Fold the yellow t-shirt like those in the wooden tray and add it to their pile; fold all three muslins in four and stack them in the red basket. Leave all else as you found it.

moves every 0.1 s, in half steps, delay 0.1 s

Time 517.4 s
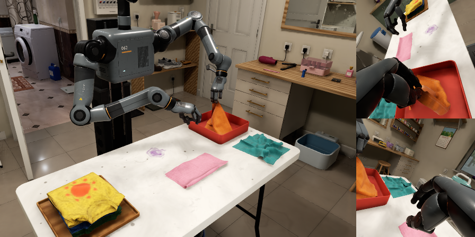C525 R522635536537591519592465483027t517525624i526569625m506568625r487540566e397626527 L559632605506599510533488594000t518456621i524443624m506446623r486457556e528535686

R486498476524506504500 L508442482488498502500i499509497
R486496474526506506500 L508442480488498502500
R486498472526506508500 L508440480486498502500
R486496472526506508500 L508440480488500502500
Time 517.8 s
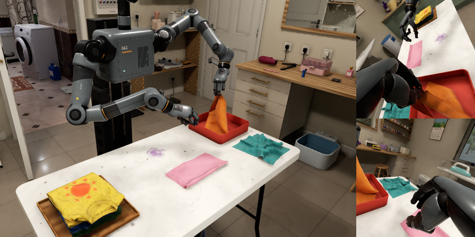C525 R519634531536587533592472473026t517525624i525568625m506568625r487540566e394625526 L561620601505600500532498595000t518456621i524443625m506446623r486457556e524532687

R486496472526506508500 L508440478488500502500
R486498472526506508500 L508442478488500502500
R488498472526506508500m500499500 L508442476486498502500
R486498472526504508500t500501500 L508442474486498502500
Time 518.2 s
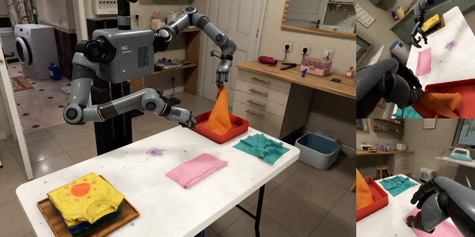C525 R516633525533581548592484464026t517525624i525568625m506568625r487540566e392624523 L563607596504600491531507595000t518456621i524443625m506446623r486457556e522530688

R484498472526504508500 L506444474488500502500
R484498472528506508500 L506446474488500502500
R484498474526506506500m500501500 L506448472488498502500
R482498474522508500500 L504450468490498502500
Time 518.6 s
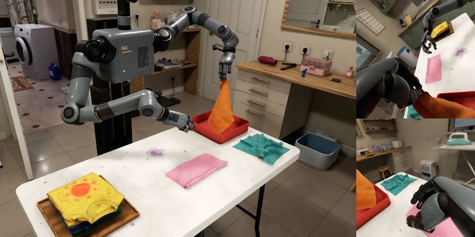C525 R513632520531572563591497459025t517526624i525568625m506567625r487540566e391622521 L564594590503598482530517594000t518456621i524443625m506446623r486457556e521529688

R480500474516510494500 L503448466492500502500
R478500474514510492500 L499446462492500500500
R478498474514512492500 L497446458492498500500
R478498474514512492500 L495448452492498500500
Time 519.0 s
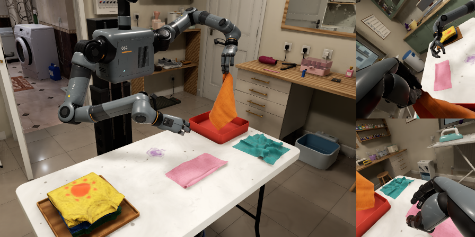C525 R509632514538562569588499452025t517526624i525568625m506568625r487540566e387622522 L565583582503597476530522593000t518456621i524443625m506446623r486457556e523530687

R478500476514510490500 L493450452492498500500
R480502476514510490500 L491456452492498500500
R482500478514512492500 L487464452494500500500
R484500482514512492500 L485474452494500500500
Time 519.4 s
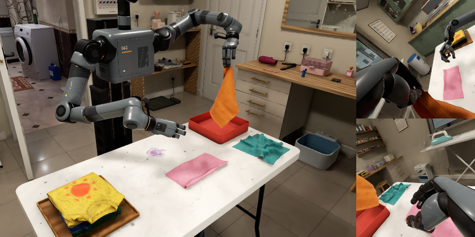C525 R505632509548552571583499445025t517526624i525568625m506568625r487540566e382623527 L563573571503596471528527592000t518456621i524443625m506446623r486457556e527532685

R486500484514510492500 L483482454492498500500
R490500486512508492500 L479492456
R492502488508504494500 L477498456498498500500
R494502488506502496500 L475500456
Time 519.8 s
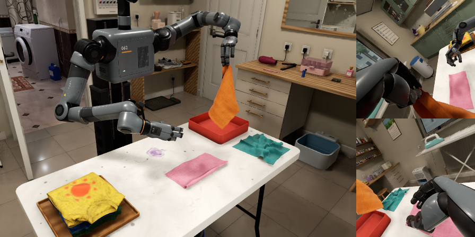C525 R503631506555542572579500439025t517526624i525568625m506568625r487540566e379624531 L559570561503594467528531591000t518456621i524443625m506446623r486457556e532534681

R494502490506502496500 L473502454e520504476
R494502490506504494500 L471504454498498500500
R494500490506504494500 L467504451
R496500492506504496500 L465510453500498500500
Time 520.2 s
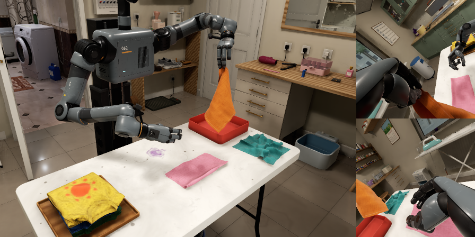C525 R502632503558537572578500437025t517526624i525568625m506568625r487540566e379625532 L553570551503594467526531591000t518456621i524443625m506446623r486457556e537536675

R498500492506502496500 L465512451
R498502494506502494500 L463516449
R498502494506504494500 L461518449498498500500
R498502494506504496500 L457524451
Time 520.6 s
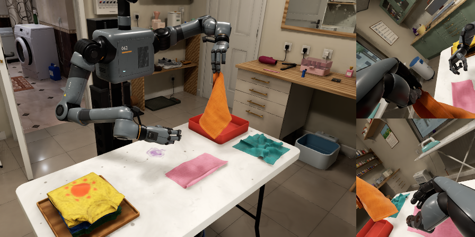C525 R501632502561531573577500436025t517526624i525568625m506568625r487540566e379625533 L545573540503595467526531592000t518456621i524443625m506446623r486457556e542538668

R500500496506502496500 L457524455498498500500
L472516474
L490506492
hold
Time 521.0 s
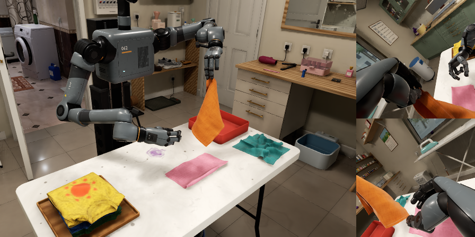C525 R501632501563528573576500435025t517526624i525568625m506568625r487540566e379626535 L538577533503594467525531592000t518456621i524443625m506446623r486457556e547541660

hold
hold
hold
hold
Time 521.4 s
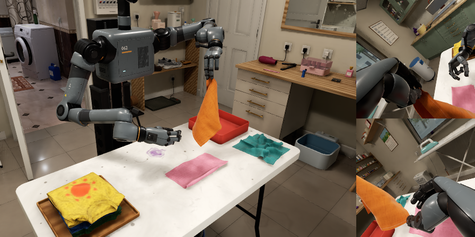C525 R501632501563528573576500435025t517526624i525568625m506568625r487540566e379626535 L538577533503594467525532592000t518456621i524443625m506446623r486457556e547541661

hold
hold
hold
hold
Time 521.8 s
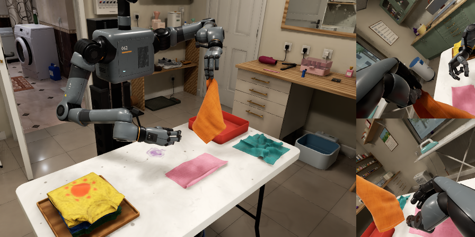C525 R501632501563528573576500435025t517526624i525568625m506568625r487540566e379626535 L538577533503594467525532592000t518456621i524443625m506446623r486457556e547541661

hold
hold
hold
hold
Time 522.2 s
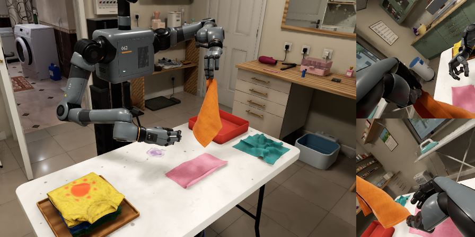C525 R501632501563528573576500435025t517526624i525568625m506568625r487540566e379626535 L538577533503594467525532592000t518456621i524443625m506446623r486457556e547541661

hold
hold
hold
hold
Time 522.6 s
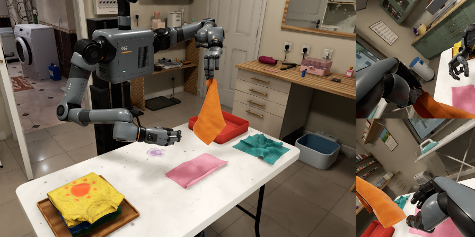C525 R501632501563528573576500435025t517526624i525568625m506568625r487540566e379626535 L538577533503594467525532592000t518456621i524443625m506446623r486457556e547541661

hold
hold
hold
hold
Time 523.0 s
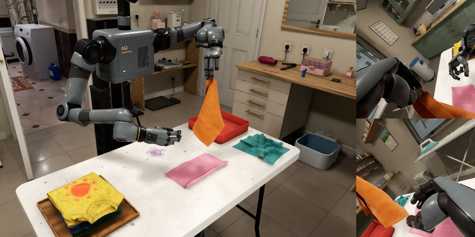C525 R501632501563528573576500435025t517526624i525568625m506568625r487540566e379626535 L538577533503594467525532592000t518456621i524443625m506446623r486457556e547541661

hold
hold
hold
hold
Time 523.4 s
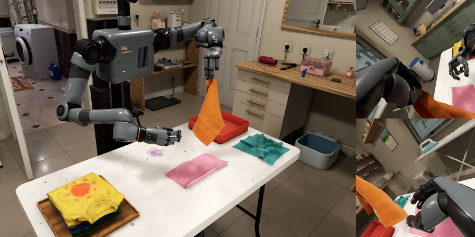C525 R501632501563528573576500435025t517526624i525568625m506568625r487540566e379626535 L538577533503594467525532592000t518456621i524443625m506446623r486457556e547541661

hold
hold
hold
hold
